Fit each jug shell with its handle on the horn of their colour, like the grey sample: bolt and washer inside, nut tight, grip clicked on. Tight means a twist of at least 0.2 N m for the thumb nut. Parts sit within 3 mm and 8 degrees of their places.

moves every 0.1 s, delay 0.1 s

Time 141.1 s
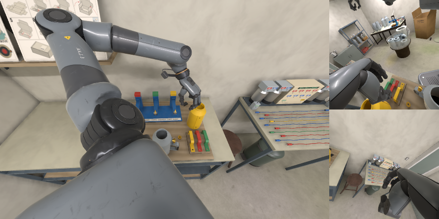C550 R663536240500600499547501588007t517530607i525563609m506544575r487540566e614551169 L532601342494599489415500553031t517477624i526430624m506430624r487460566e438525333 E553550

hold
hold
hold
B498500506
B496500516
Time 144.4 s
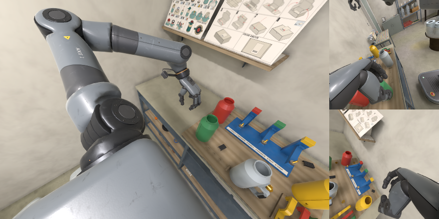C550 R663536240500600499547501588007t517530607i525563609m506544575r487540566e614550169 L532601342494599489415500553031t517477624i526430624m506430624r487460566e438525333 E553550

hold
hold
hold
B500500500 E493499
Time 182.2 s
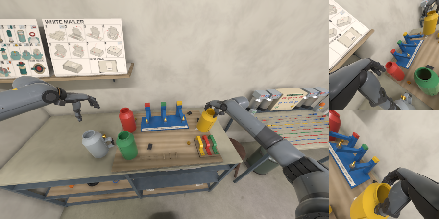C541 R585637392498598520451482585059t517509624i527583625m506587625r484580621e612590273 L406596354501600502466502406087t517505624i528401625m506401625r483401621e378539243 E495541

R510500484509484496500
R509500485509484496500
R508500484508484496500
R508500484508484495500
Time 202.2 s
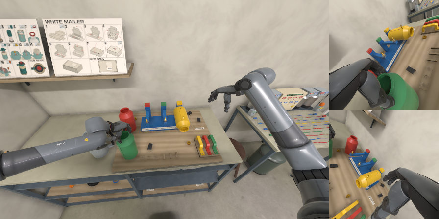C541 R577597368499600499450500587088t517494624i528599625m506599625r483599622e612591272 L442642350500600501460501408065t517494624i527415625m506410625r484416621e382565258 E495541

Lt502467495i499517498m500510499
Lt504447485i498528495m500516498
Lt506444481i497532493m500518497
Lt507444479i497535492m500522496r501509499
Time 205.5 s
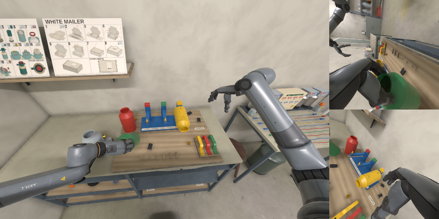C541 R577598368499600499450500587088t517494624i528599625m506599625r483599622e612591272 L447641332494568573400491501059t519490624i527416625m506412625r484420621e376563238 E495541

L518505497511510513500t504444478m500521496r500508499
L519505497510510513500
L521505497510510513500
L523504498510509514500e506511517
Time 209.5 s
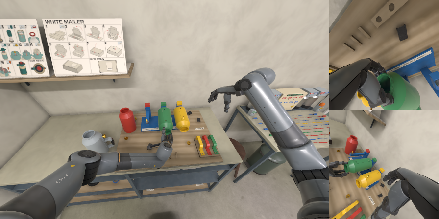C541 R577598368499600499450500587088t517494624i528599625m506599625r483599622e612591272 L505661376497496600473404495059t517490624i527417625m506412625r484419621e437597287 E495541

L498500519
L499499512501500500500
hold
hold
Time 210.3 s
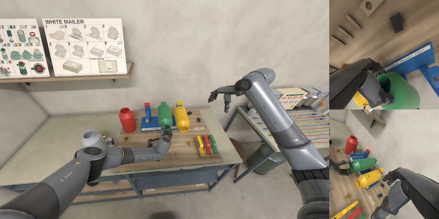C541 R577598368499600499450500587088t517494624i528599625m506599625r483599622e612591272 L504662382497495600473404495059t517490624i527417625m506412625r484419621e440597288 E495541

L500501499
L500504499
L500506499501499500500
L500508498
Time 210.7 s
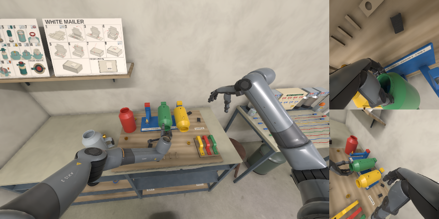C541 R577598368499600499450500587088t517494624i528599625m506599625r483599622e612591272 L504664382496495600473404495059t517490624i527417625m506412625r484419621e441598287 E495541

L500510499
L500511500
L500511499
L499509499
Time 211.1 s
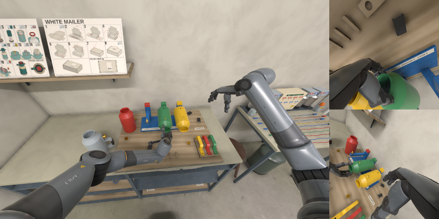C541 R577598368499600499450500587088t517494624i528599625m506599625r483599622e612591272 L504668382496495600473404494059t517490624i527417625m506412625r484419621e444600286 E495541

L500506500
L500502500
hold
hold
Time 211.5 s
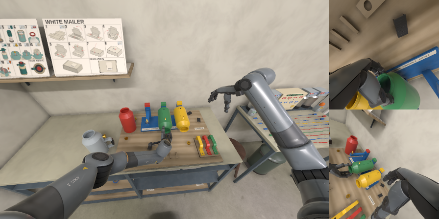C541 R577598368499600499450500587088t517494624i528599625m506599625r483599622e612591272 L504670382496495600473404494059t517490624i527417625m506412625r484419621e445601285 E495541

hold
Lt503468494i499518498m500511499r500504499
Lt500499500i500501500m500501500r500500501
Lt500501500i500499500m500499500r500499500
L500500500t500501500i500498500m500498500r500498500
L500500500500500500500t500500499i500498500m500498500r500497500
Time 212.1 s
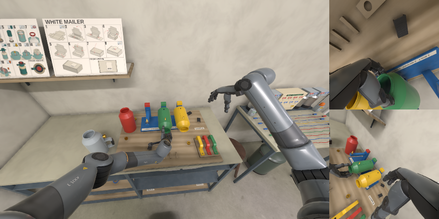C541 R577598368499600499450500587088t517494624i528599625m506599625r483599622e612591272 L504670382496495600473404494064t517494624i527416625m506411625r484419622e445601285 E495541

Lt500501500i500497500m500497500r500497500
Lt501507499i501492500m500492500r499492500
Lt501513499i501488500m500487500r499488499
Lt500512500i501486500m500486500r499486499
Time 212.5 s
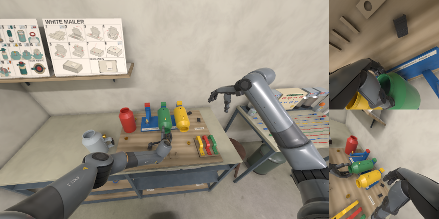C541 R577598368499600499450500587088t517494624i528599625m506599625r483599622e612591272 L504670382496495600473404494074t517498623i528409625m506405625r484412622e445601285 E495541

Lt500506500i501492500m500492499r499491500
Li500499500m500498500
Lt500498500i500503500m500502500
Lm500503500
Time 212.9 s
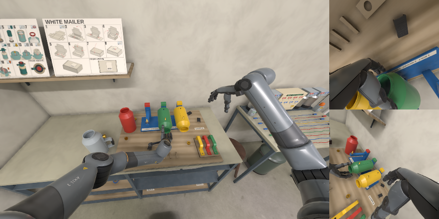C541 R577598368499600499450500587088t517494624i528599625m506599625r483599622e612591272 L504670382496495600473404494090t517505623i528401625m506396625r483401621e445601285 E495541

Lm500504500
L500500498m500505500
L500500494
L500500488
L500500483
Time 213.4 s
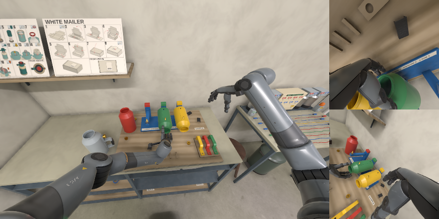C541 R577598368499600499450500587088t517494624i528599625m506599625r483599622e612591272 L504670379496495600473404494088t517505623i528402625m506401625r483401621e443601285 E495541

L501500482
L500500486
L500500491
hold
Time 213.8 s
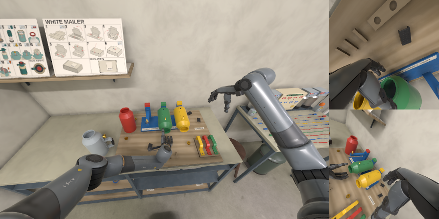C541 R577598368499600499450500587088t517494624i528599625m506599625r483599622e612591272 L504670373496495600473404494088t517505623i528401625m506401625r483401621e440602284 E495541

hold
hold
L500493500t500502500i500498500m500498500r500498500
L500484500
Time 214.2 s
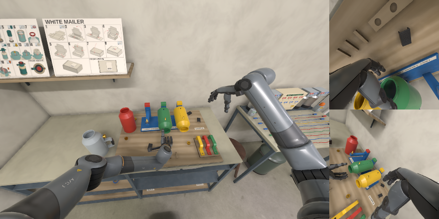C541 R577598368499600499450500587088t517494624i528599625m506599625r483599622e612591272 L504669373496495600473404494088t517506623i528401625m506401625r483400622e439602284 E495541

L499471501500500499500e484485509
L498460501499500498500
L497454502498500497500
L496454502498500496500
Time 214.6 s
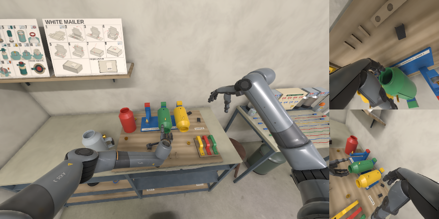C541 R577598368499600499450500587088t517494624i528599625m506599625r483599622e612591272 L503654373496497600471404496092t517507623i529399625m506399625r483399622e430594288 E495541

L494461504497499493500
L491472505495499490500
L488484506494499487500
L486492506493499484500
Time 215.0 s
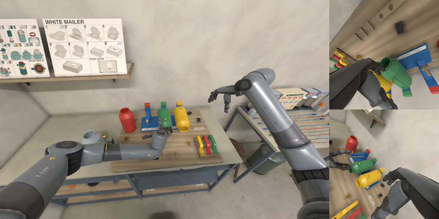C541 R577598368499600499450500587088t517494624i528599625m506599625r483599622e612591272 L500642375495505600457410502092t517507623i529399625m506399625r483399622e421588288 E495541

L485496507492498483500
L484496507492498483500
L485496507492497483500
L485497507491497484500
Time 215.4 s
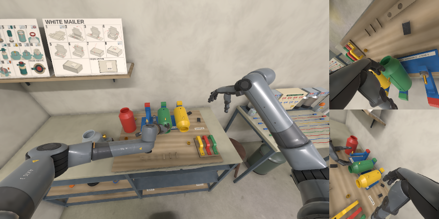C541 R577598368499600499450500587088t517494624i528599625m506599625r483599622e612591272 L493640378495518598435424511092t517507623i529399625m506399625r483399622e413586285 E495541

L485497507491496484500
L485496508492495484500
L485497508492495484500
L485496508492495484500
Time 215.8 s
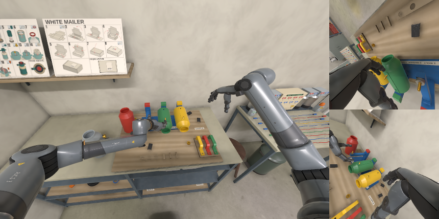C541 R577598368499600499450500587088t517494624i528599625m506599625r483599622e612591272 L487640381495532595419444515092t517507623i529399625m506399625r483399622e408584283 E495541

L485496507492494484500
L485496507491493485500
L484496508491493485500
L485496508492493485500
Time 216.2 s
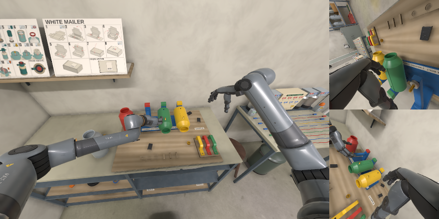C541 R577598368499600499450500587088t517494624i528599625m506599625r483599622e612591272 L480638384495545589407467512092t517507623i529399625m506399625r483399622e404581281 E495541

L485497508492492485500
L485496508491491486500
L485496508491491486500
L485497507491490486500
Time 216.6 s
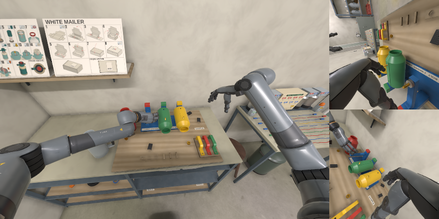C541 R577598368499600499450500587088t517494624i528599625m506599625r483599622e612591272 L474637387496557582401489502092t517507623i529399625m506399625r483399622e402578281 E495541

L485497507492490487500
L484496508492490487500
L485496508492489487500
L485497508491488488500
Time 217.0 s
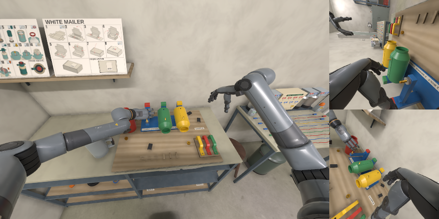C541 R577598368499600499450500587088t517494624i528599625m506599625r483599622e612591272 L467636391496567574401509487092t517507623i529399625m506399625r483399622e401576281 E495541

L485498507491488488500
L485496508492488488500
L485497508491488489500
L485497508491487490500
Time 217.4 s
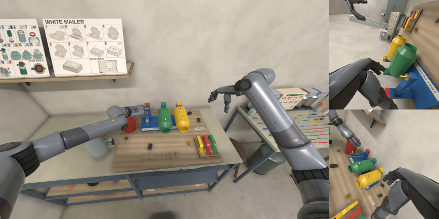C541 R577598368499600499450500587088t517494624i528599625m506599625r483599622e612591272 L461635393497577563408523468092t517507623i529399625m506399625r483399622e400576280 E495541

L485497508492486490500
L485498508492486490500
L485496508491486491500
L484497508491486492500
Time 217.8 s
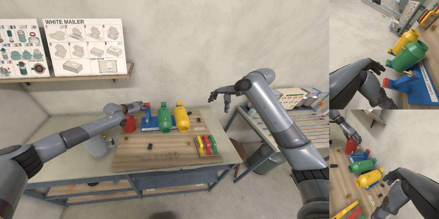C541 R577598368499600499450500587088t517494624i528599625m506599625r483599622e612591272 L454634397497585552421530446092t517507623i529399625m506399625r483399622e401580279 E495541

L485497508492486492500
L485497508492485492500
L485497508491485493500
L485498508491485494500
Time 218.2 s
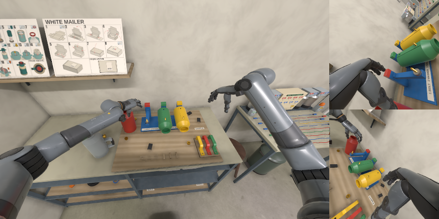C541 R577598368499600499450500587088t517494624i528599625m506599625r483599622e612591272 L447633399498592540439530427092t517507623i529399625m506399625r483399622e403582280 E495541

L485497509492485494500
L485497508492484494500
L485497508491484495500
L484497508491484496500
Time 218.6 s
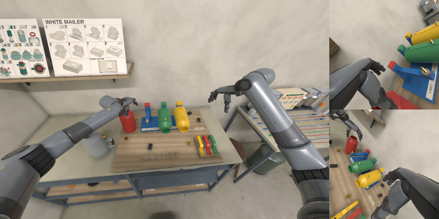C541 R577598368499600499450500587088t517494624i528599625m506599625r483599622e612591272 L441633403499596527461524411092t517507623i529399625m506399625r483399622e406583283 E495541

L485497509491484496500
L485497509491483497500
L486497508491483498500
L485498508492484498500
